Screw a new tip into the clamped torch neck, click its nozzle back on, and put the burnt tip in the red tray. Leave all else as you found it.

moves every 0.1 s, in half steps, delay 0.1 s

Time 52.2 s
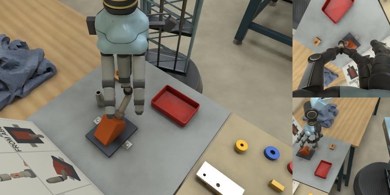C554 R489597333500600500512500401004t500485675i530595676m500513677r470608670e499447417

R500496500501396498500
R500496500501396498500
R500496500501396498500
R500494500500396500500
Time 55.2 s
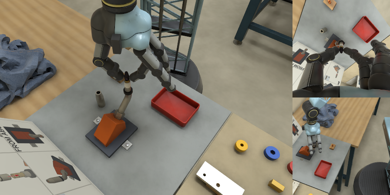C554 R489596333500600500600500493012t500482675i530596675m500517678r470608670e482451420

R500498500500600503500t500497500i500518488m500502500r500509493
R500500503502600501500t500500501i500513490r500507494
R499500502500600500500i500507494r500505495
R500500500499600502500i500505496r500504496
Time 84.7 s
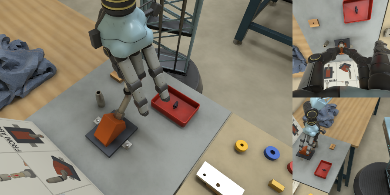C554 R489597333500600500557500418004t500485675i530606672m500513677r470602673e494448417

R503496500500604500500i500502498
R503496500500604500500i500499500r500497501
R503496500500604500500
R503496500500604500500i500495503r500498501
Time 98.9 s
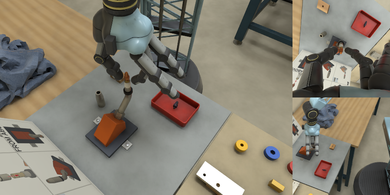C554 R490597333500600500598500481020t500477676i530625657m500521678r470622659e488450419

R500500500500398500500
R500500500500400500500
R500500500501400498500
R500500500501400498500
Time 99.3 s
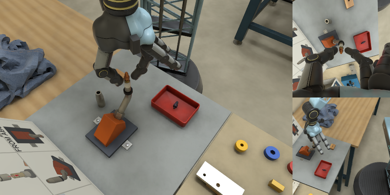C554 R490597333500600500586500552020t500477676i530625657m500521678r470622659e479452420

R500500500500426500500
R500502500500464500500
R500500500
hold
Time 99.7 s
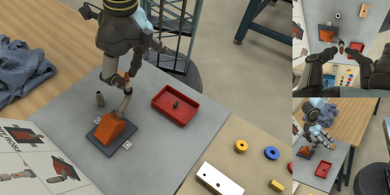C554 R490597333500600500556500583020t500477676i530625657m500521678r470622659e471455421

Rt500501500m500499500r500503498
R500500500500502500500t500504500m500496500
R500500500500504500500t500505500m500495500
R500500500500504500500t500505500m500495500
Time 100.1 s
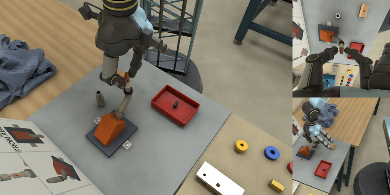C554 R489597333500600500557500582016t500479676i530625657m500519678r470624658e471455421

R502500501500506500500t500505500m500494500
R500500500500508500500t500505500m500499500
R500500500500512500500t500507497i500499501m500488495r500499501
R500500500500522500500t500520490i500494505m500468483r500494505
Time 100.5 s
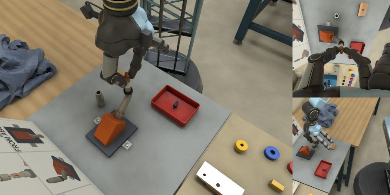C554 R490597333500600500561500579009t500483676i530625657m500516679r470624657e472455421

R500500500500536500500t500532481i500493506m500452467r500493506
R500498500499558502500t500534479i500492506m500449463r500492506
R500498500499584502500i500492506r500492506
R502496501499600502500i500492506r500492506
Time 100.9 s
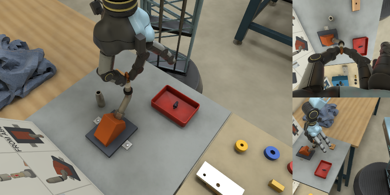C554 R490598333500600500583500556004t500486675i530617663m500513677r470617663e475454420

R502496501500604500500i500492505r500492505
R502496501499604502500i500492505m500450464r500492505
R502496501499604502500i500492505r500492505
R502496501499604502500i500492505r500492505
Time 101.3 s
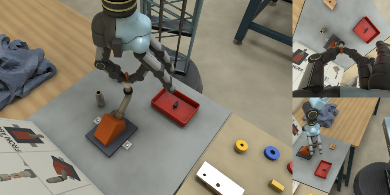C554 R489598333500600500599500484004t500485675i530607670m500513677r470607670e485451419

R502496501500604500500i500492505r500492504
R502496501499604502500i500494503r500493504
R503496500499604502500r500494503
R503496500499604502500
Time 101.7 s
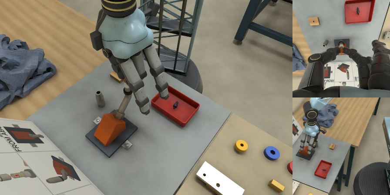C554 R489598333500600500562500421004t500485675i530598675m500513677r470598675e494449417

R503496500500604500500i500498501
R503496500500604500500
R503496500500604500500
R503496500500604503500
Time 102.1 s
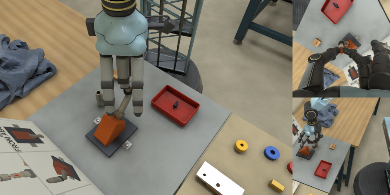C554 R489598333501600500492500400004t500485675i530596676m500513677r470595676e503448415

R501496498502606501500
R501494498500606500500
R501494498500604500500
R501494498499604502500
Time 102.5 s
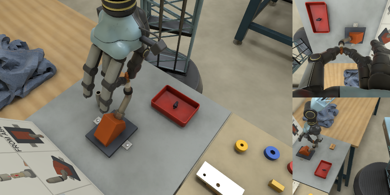C554 R489598333500600500425500433004t500485675i530596676m500513677r470595676e512448413

R501496498499604502500
R501494498500604500500
R501494498500604500500
R500494497500604500500
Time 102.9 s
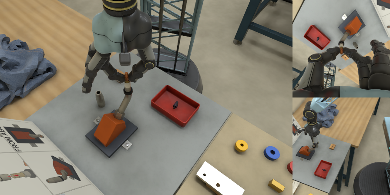C554 R490598333500600500400500502004t500485675i530596676m500513677r470595676e520448411

R500494500500604500500
R498494499500604500500
R498494499500604500500
R500494500499604502500
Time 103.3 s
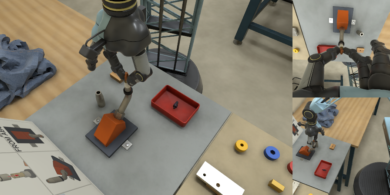C554 R490598333500600500422500563004t500485675i530596676m500513677r470595676e530451409

R500494500499598502500
R500494500500564500500
hold
hold
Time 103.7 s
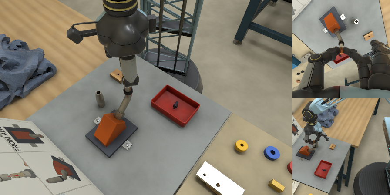C554 R490598333500600500477500597004t500486675i530596676m500513677r470595676e538453407

R499494502
Rt500526486i500499500m500460475
R499494502500498500500t500509496m500485494
R499494502500496500500t500499500i500501500m500499500
R499494502500492500500i500501500m500501500
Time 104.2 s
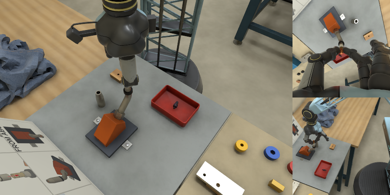C554 R490598333500600500476500597005t500485675i530595676m500514678r470595676e538453407

R500496500500484500500t500500499
R500498500500472500500t500500499m500500499
R502500501500456500500t500498499m500502499
R500500503500430500500t500495500i500509495m500505499r500510495
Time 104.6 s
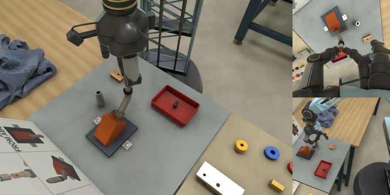C554 R490597333500600500461500592011t500483675i530596676m500517678r470595676e537453407

R499500502500408500500t500494501i500516491m500505500r500517491
R498500499500398500500i500520487r500517490
R500500500501396498500t500498501i500516489m500501501r500515490
R502500501501394498500i500513490r500511491
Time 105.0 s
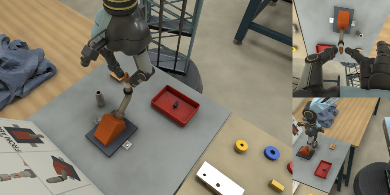C554 R490598333499600500413499550021t500477676i530613666m500521678r470612667e529450409

R500500500500394497500i500509493r500510492
R500500500498396499500
R500498500500396500500i500502498
R500498500501396498500r500503497
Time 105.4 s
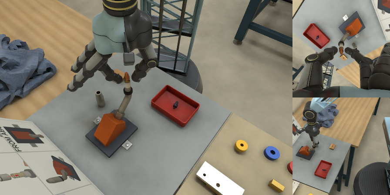C554 R490598333500600500403500477021t500477676i530624657m500521678r470622659e520448412

R500500500501396498500i500501499r500502498
R497500500501396498500i500504497
R499500502500396500500r500504497
R500500500500396500500i500502498
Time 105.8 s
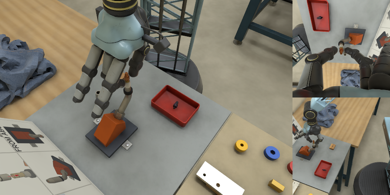C554 R490597333500600500445500416021t500477676i530624658m500521678r470622659e511448414

R500500500501396498500r500502498
R500500500501396498500
R499500502501396498500
R499500502501396498500
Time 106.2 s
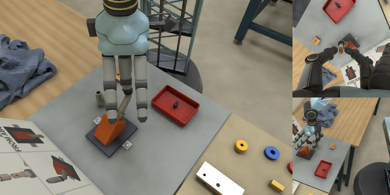C554 R490597333500600500508500400021t500477676i530625656m500521678r470625656e502448416

R500500500501396498500
R500500500500396500500
R500500500500396500500
R500500500501396498500
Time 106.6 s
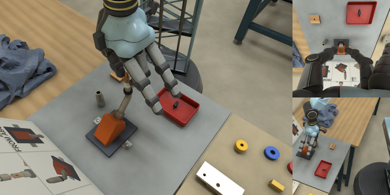C554 R490598333500600500574500433021t500477676i530625656m500521678r470625657e494448417

R498500499501396498500
R498502499501396498500
R500500500500398500500
R500500500500398500500
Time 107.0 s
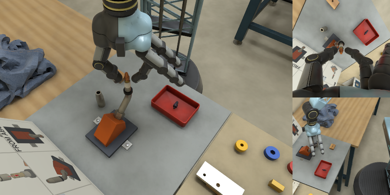C554 R490598333500600500599500511021t500477676i530625656m500521678r470625657e484451419

R500500500501400498500
R500502500501400498500
R500500500501412498500
R500500500500448500500
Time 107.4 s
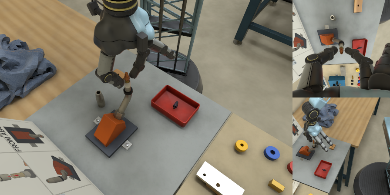C554 R489597333500600500574500568021t500477676i530625656m500521678r470625657e475454421

hold
R503500500
hold
hold
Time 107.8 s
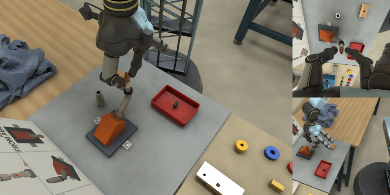C554 R490597333500600500556500583021t500477676i530625656m500521678r470625657e472455421

R500500500500502500500t500501500m500499500
R500500500500504500500t500504500m500495500
R500500500500504500500t500505500m500494500
R499500502500506500500t500505500m500494500
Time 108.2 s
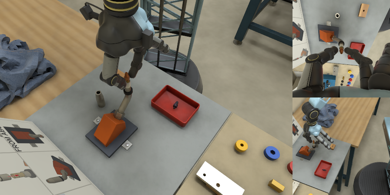C554 R490598333500600500558500582016t500479676i530625656m500519678r470625657e472455421

R499500502500510500500t500505500m500494500
R500498500500514500500t500505500m500499500
R498498499500528500500t500506497i500498501m500489495r500499501
R500500500500544500500t500520490i500494505m500468483r500494505
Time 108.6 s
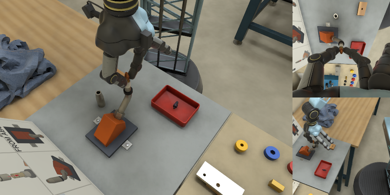C554 R490597333500600500564500577009t500483676i530625657m500516679r470625657e473455421

R500500500498570499500t500531482i500493506m500452467r500493506
R500498500499590502500t500534480i500492506m500449463r500493506
R500498500499602502500t500534480i500492506m500449463r500492506
R500496500499604502500i500492506r500492506
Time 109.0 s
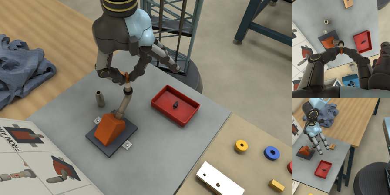C554 R490598333500600500594500533004t500485675i530616663m500513677r470618663e479452420

R500496500499606502500i500492505r500492506
R502496501500604500500i500492505r500492505
R502496501500604500500i500492505r500492505
R502496501499604502500i500492505r500494504
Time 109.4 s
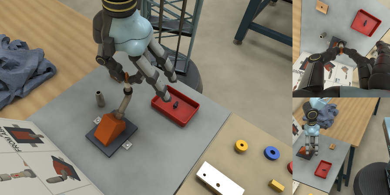C554 R489598333501600500591500459004t500485675i530607670m500513677r470607670e488450418

R502496501499604502500i500492504r500494504
R502496501499604502500i500493504r500496502
R502496501500604500500i500494503r500499500
R502496501502604501500
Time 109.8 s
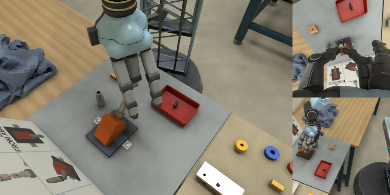C554 R489598333500600500539500408004t500485675i530598675m500513677r470601674e497448416

R503496500502604501500r500498501
R503496500499604502500
R503496500499604502500
R503496500500604500500
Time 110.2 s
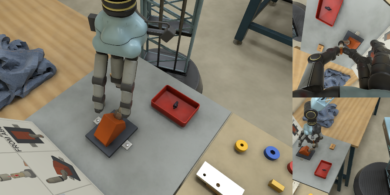C554 R489598333500600500466500406004t500485675i530595676m500513677r470600675e506448415

R503496500500604500500
R503496500500604500500
R503496500500604500500
R501496498500604500500
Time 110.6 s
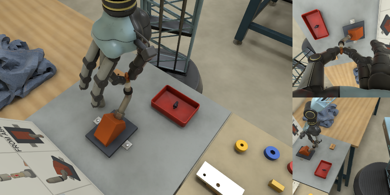C554 R489598333500600500411500455004t500485675i530595676m500513677r470599675e515448413

R501496498502604501500
R501496498502604501500
R501496498500604500500
R500494500499604502500
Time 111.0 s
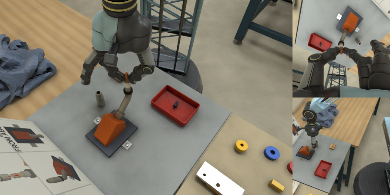C554 R490598333500600500404500528004t500485675i530595676m500513677r470599675e524449410

R500496500499604502500
R500496500500604500500
R500494500500604500500
R500496500500586500500
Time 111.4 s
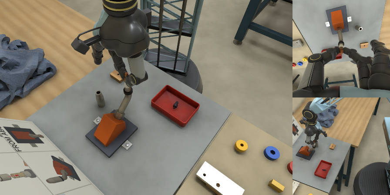C554 R490598333500600500449500586004t500485675i530595676m500513677r470599675e533452408

R500494500499546502500
R500494500500514500500
hold
hold
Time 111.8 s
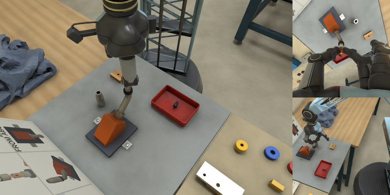C554 R490598333500600500477500597004t500485675i530595676m500513677r470599675e539454406

R499494502500496500500t500520490m500469483r500499500
R499494502500494500500t500502499m500496499r500499500
R500496500500492500500t500499500m500500501r500501500
R500496500498486499500m500500499r500501500
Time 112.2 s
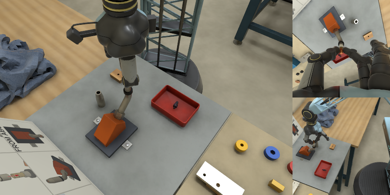C554 R490598333500600501475499597006t500484675i530595676m500514678r470598675e538454406

R500498500498472499500t500500499m500500499
R499500502500454500500t500499500
R499500502500430500500t500496500m500502499
R500498500500408500500t500494500i500514492m500505499r500512492
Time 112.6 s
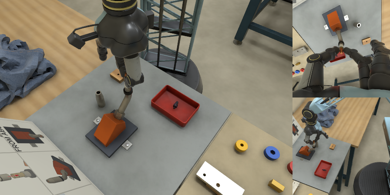C554 R490598333500600500451500587011t500482675i530595676m500516678r470599675e536452407

R500498500500398500500t500494500i500519489m500506499r500519488
R502500501500396500500t500497500i500523486m500504500r500519487
R502500501501396498500i500516488m500501501r500513490
R499500502501394498500i500510492
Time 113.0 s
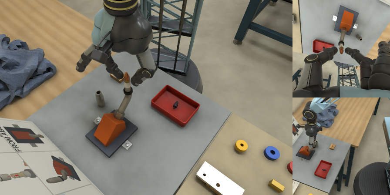C554 R490598333499600500406500533022t500477675i530616664m500522677r470618663e527450410

R497500500501394498500i500506495
R500500500498396499500r500505496
R500498500498396499500
R500498500501396498500r500505496
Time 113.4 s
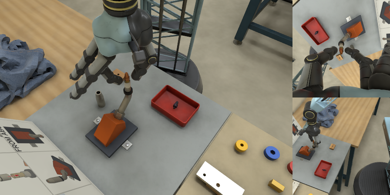C554 R490598333500600500409500459021t500476675i530624657m500521678r470620661e518448412

R500500500501396498500r500504496
R500502500501396498500
R499500502500396500500
R500500500500396500500
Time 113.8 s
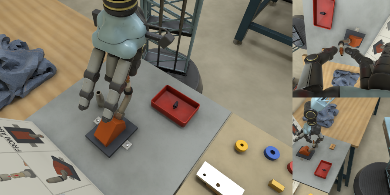C554 R490598333500600500462500408021t500476675i530624657m500521678r470624658e509447414

R500500500501396498500
R500500500501396498500
R497500500501396498500
R500500500500396500500
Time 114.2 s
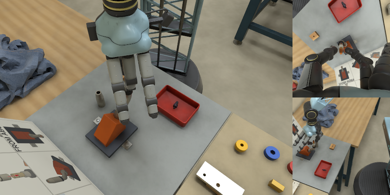C554 R490598333500600500535500406021t500476675i530624657m500521678r470624657e500448416

R500500500500396500500
R500500500500396500500
R499500502501396498500
R500500500501396498500
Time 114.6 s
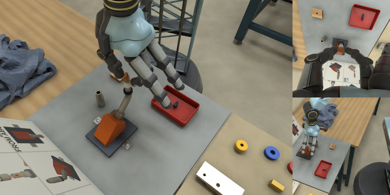C554 R490598333500600500590500456021t500476675i530624657m500521678r470624657e492449418

R500500500501396498500
R500500500500398500500
R498500499500400500500
R500500500500400500500
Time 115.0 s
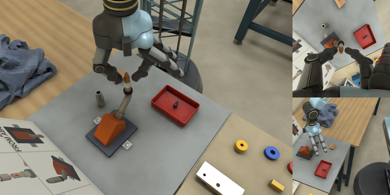C554 R490597333500600500596500528021t500476675i530624657m500521678r470624657e482451420

R501502498501400498500
R500500500501412498500
R500500500500448500500
R500500500500482500500
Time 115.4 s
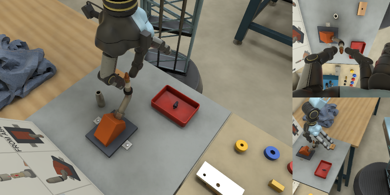C554 R490598333500600500558500581021t500476675i530624657m500521678r470624657e473455421

hold
hold
R500500500500504500500t500501501m500497500
R502498501500504500500t500504501m500495500
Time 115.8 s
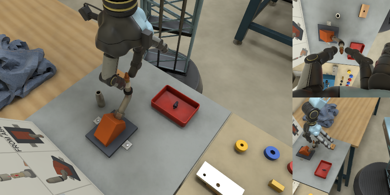C554 R489598333500600500556500583021t500476675i530624657m500521678r470624657e471455421

R500500500500506500500t500504500m500495500
R500500500500506500500t500505500m500495500
R500500500500508500500t500506500m500495500
R500498500500514500500m500499500
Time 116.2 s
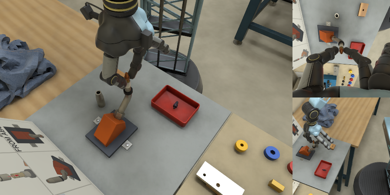C554 R490598333500600500560500580012t500481676i530624657m500516679r470624657e472455421

R497500500500528500500t500501500m500498499
R499500502500544500500t500513494i500498502m500478490r500497503
R500500500499570502500t500526486i500494505m500459475r500493506
R500498500499590502500t500535479i500493506m500448462r500493506
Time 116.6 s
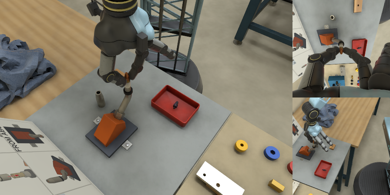C554 R490598333500600500577500564006t500484676i530624658m500513678r470623658e474454421

R500498500499600502500i500492506m500449463r500492506
R500496500500602500500i500492506r500492506
R500496500500602500500i500492506r500492506
R500496500499602502500i500492505r500492505
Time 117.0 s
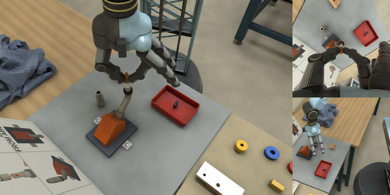C554 R490598333500600500600500497004t500485675i530614666m500513677r470613666e484451419

R500496500499602502500i500492505r500492505
R500496500499602502500i500492505r500492505
R500496500499602502500i500492505m500450464r500492505
R502496501499602502500r500493504
